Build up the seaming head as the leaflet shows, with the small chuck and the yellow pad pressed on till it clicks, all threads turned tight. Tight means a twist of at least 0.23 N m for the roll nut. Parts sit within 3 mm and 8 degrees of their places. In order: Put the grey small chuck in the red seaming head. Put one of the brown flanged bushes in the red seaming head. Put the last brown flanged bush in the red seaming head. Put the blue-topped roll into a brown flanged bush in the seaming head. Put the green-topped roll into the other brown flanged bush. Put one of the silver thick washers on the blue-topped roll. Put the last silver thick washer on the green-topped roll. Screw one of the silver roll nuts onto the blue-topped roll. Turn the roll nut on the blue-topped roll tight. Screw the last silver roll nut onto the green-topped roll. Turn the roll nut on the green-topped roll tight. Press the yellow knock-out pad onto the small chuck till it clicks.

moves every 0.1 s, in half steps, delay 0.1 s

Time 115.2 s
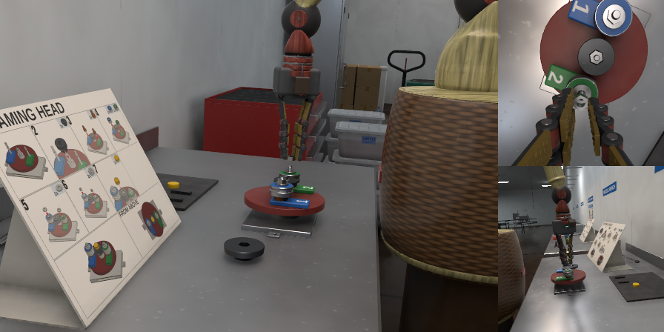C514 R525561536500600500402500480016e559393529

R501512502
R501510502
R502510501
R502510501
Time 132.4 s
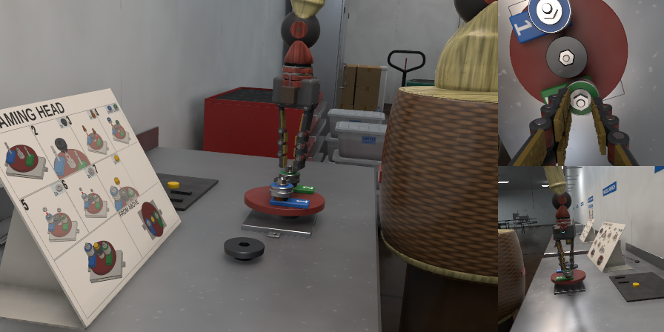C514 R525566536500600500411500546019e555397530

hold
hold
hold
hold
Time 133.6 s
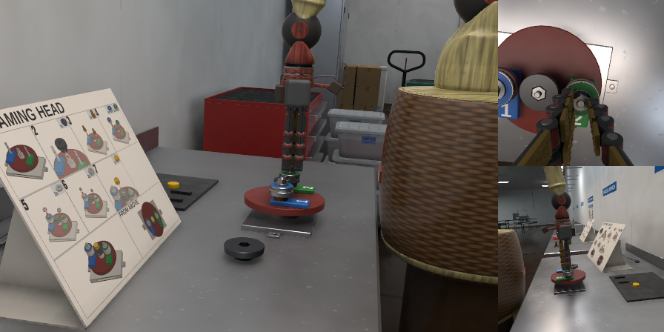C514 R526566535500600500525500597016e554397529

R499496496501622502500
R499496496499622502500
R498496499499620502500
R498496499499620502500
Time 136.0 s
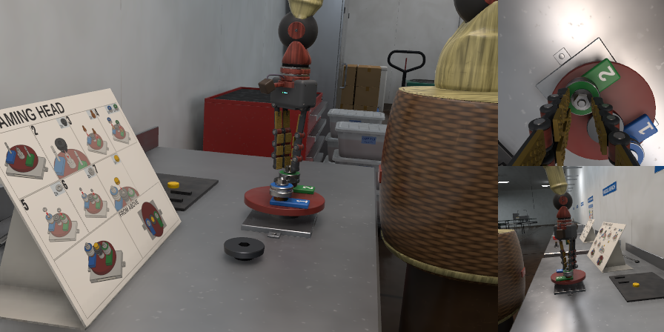C514 R524566534500600500582500442026e554397529

R506498500500380500500
R506498500500380500500
R507498502500382500500
R507496502500382500500
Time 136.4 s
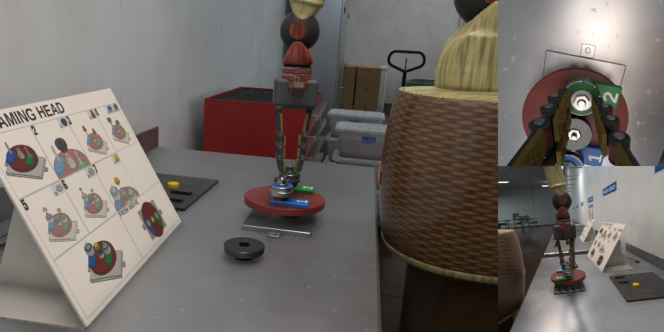C514 R525567534500600500598500521026e554397529

R507496504500382500500
R506496505500380500500
R506498505500380500500
R504498505502380499500
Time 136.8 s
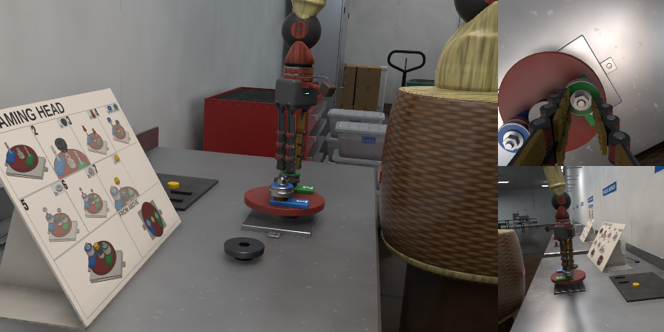C514 R525566534500600500550500586026e555397529

R504498505502382499500
R504496505500382500500
R504498507500382500500
R500498508500380500500
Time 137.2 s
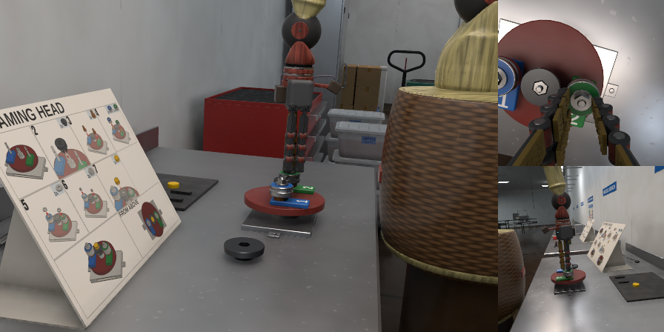C514 R526566535500600500471500596026e555397530

R500498506500380500500
R497496505500388500481
R501496502500422500500
R501496502501460502500
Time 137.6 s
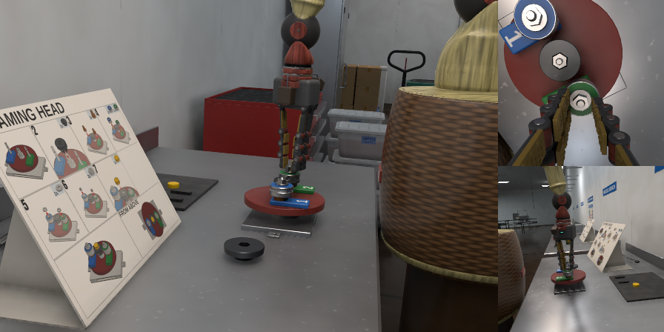C514 R525566536500600500414500552026e554397530

R502498501501486502500
hold
hold
hold
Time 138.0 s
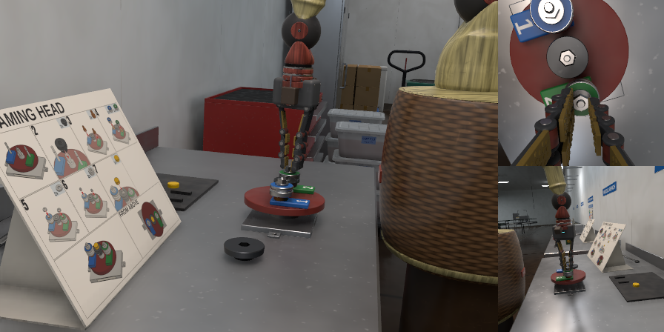C514 R525567536500600500411500546017e554397530

hold
hold
R504496501500546500500
R504496499500594500500
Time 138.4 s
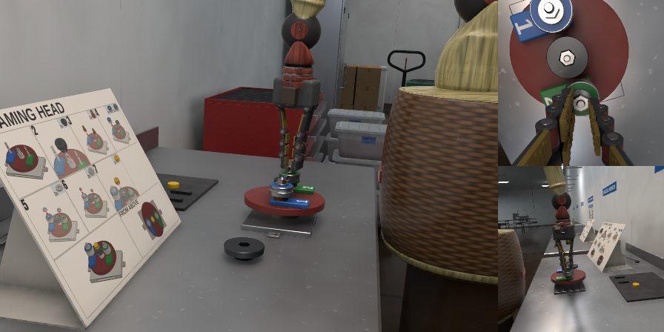C514 R525567536500600500416500554016e554397530

R506496498498620501500
R505496496498620501500
R503496497498620501500
R503496497498620501500
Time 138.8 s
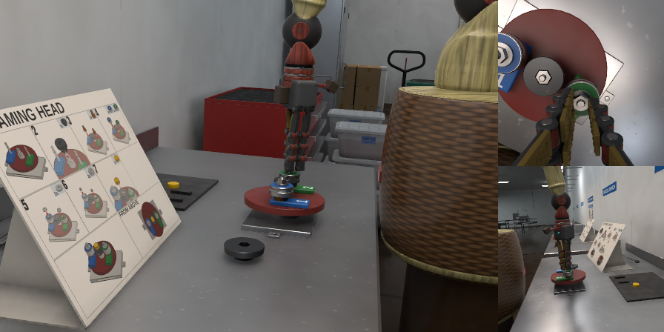C514 R526567535500600501484499599016e555397530

R501496496498620501500
R501496496498620501500
R499496496498622501500
R499496496499622502500
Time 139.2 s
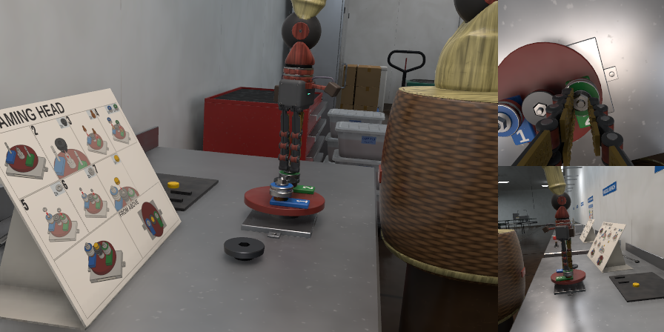C514 R525567534501600501562499578016e554397529

R498496499499620502500
R498496499499620502500
R496496501499620502500
R496496501499620502500
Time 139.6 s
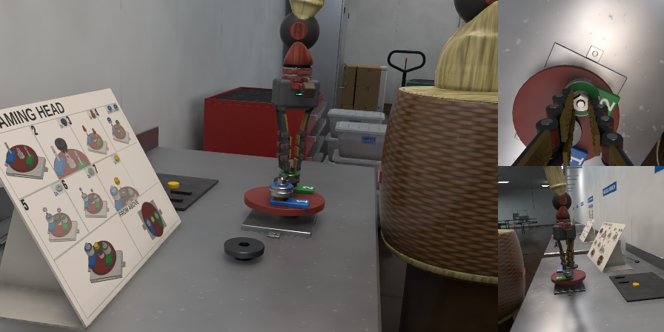C514 R525567534501600500600499506016e554397529

R497496503499620502500
R497496503499622502500
R497496505501622502500
R497496505501620502500
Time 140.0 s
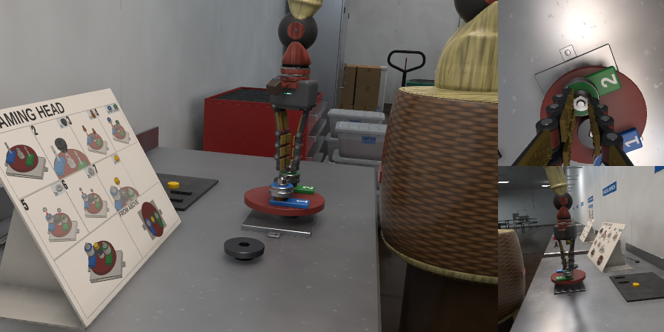C514 R524567534501600500571499429016e554397529

R499496504501620502500
R500496506501612502510
R501496504501574502500
hold
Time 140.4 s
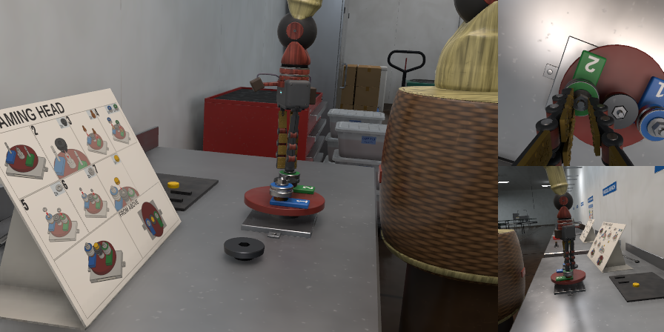C514 R524567535500600500506499400016e554397530

R501496502
hold
hold
R504498501500500500500
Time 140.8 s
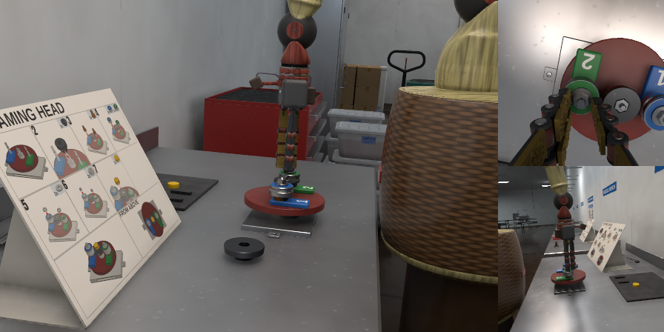C514 R523567535500600500504500400026e554397530

hold
R504498501500492500500
R504498501500454500500
R504498499500412500500
R503496497500388500500
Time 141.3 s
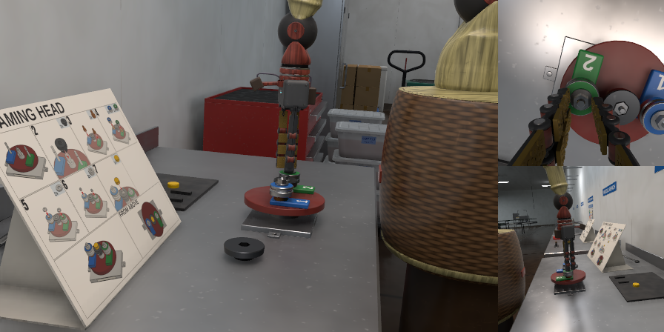C514 R524567535500600500524500403026e554397529

R505496496500382500500
R506496498500380500500
R506498498500380500500
R506498500500382500500
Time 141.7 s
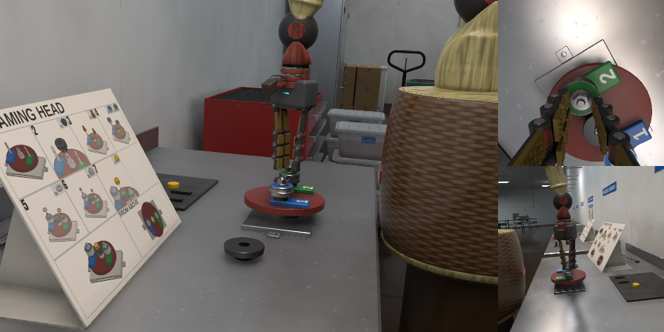C514 R524567534500600500587500451026e554397529

R506498500500382500500
R507496502500382500500
R507496502500380500500
R507498504500380500500
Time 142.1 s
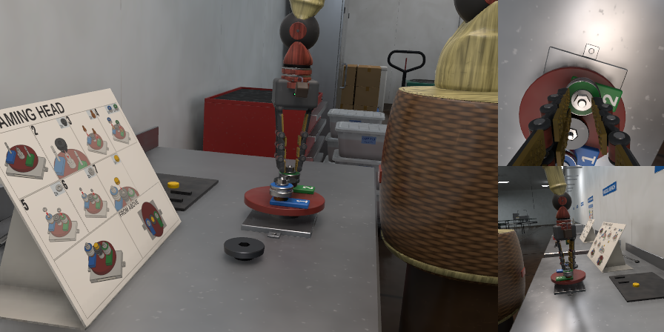C514 R525567534500600500595500531026e555397529

R507498504500382500500
R506498507500382500500
R506496507500382500500
R504498505500380500500
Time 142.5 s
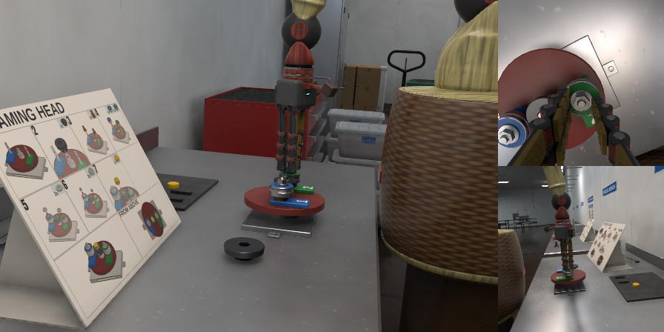C514 R526567535500600500541500591026e555397529

R504498505500380500500
R502498506502380499500
R502496506502382501500
R500496506501382502500
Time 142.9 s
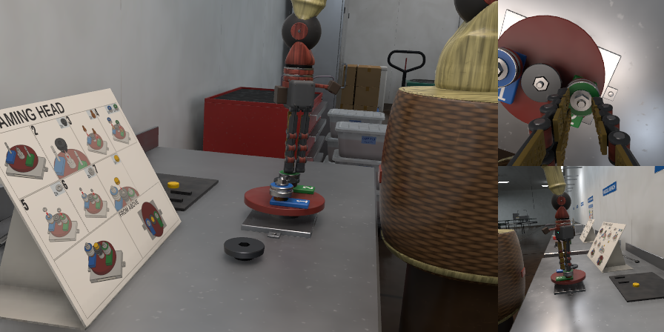C514 R526567535500600500461500592026e555397530

R500498506500388500481
R499498504500420500500
R501498502500460500500
R502496501500486500500
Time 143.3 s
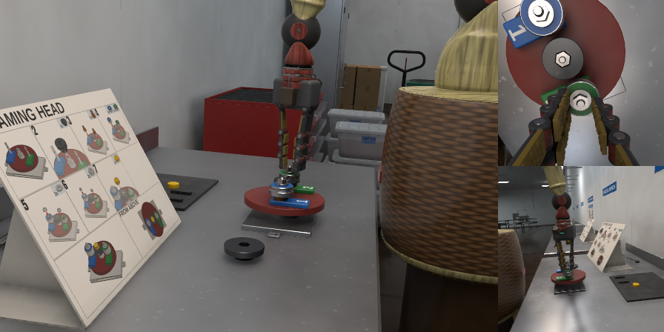C514 R525567536500600500414500551026e555397530

hold
hold
hold
hold
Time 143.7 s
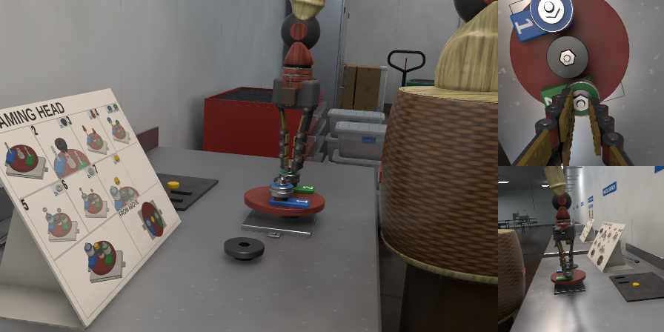C514 R525567536500600500411500546016e555397530

R504496499500548500500
R504496499500594500500
R505496496498618501500
R503496497498620501500
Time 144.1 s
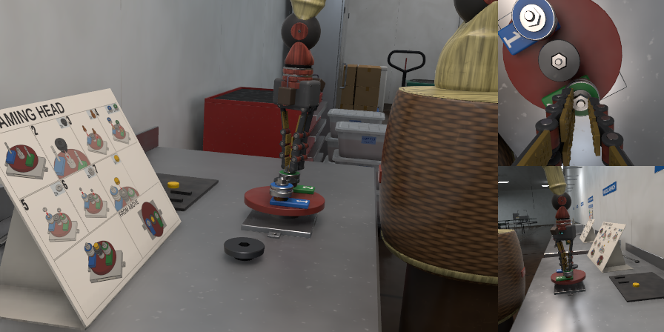C514 R526567536500600500437500577016e555397530

R503496497498620501500
R501496496498622501500
R501496496500622500500
R499496496499620502500
